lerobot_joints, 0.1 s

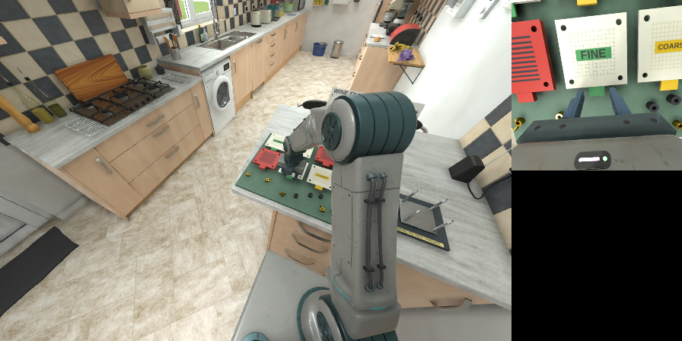R joints -34 32 -4 109 -7 30 38, 513 249 48, 18 0 -98, -2 -100 0, 48. Torso joints 582. Base. Camera -6 183 669, 59 27 -76, 42 -91 0
{"j1.pos": -33.9, "j2.pos": 31.8, "j3.pos": -3.5, "j4.pos": 109.1, "j5.pos": -7.0, "j6.pos": 30.4, "j7.pos": 37.7, "grip.pos": 44, "t1.pos": 581.8, "forward.pos": 0.0, "left.pos": 0.0, "turn_left.pos": 0.0}

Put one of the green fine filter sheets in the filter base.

{"j1.pos": -34.0, "j2.pos": 32.8, "j3.pos": -3.6, "j4.pos": 109.4, "j5.pos": -7.0, "j6.pos": 29.0, "j7.pos": 37.9, "grip.pos": 44, "t1.pos": 581.8, "forward.pos": 0.0, "left.pos": 0.0, "turn_left.pos": 0.0}
